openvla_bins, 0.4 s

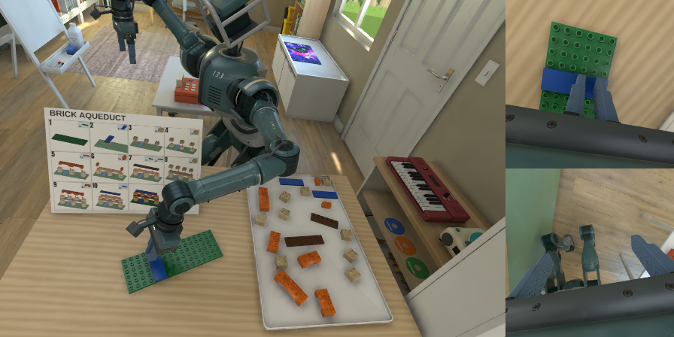R -476 -435 1045, -17 73 66, -57 -62 54, 110. L -267 224 727, -46 75 47, -48 -66 59, 13. Base. Camera 1526, 17 -73 -66

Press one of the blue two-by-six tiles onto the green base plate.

128 128 128 128 128 128 255 126 139 139 129 129 126 31 128 128 128
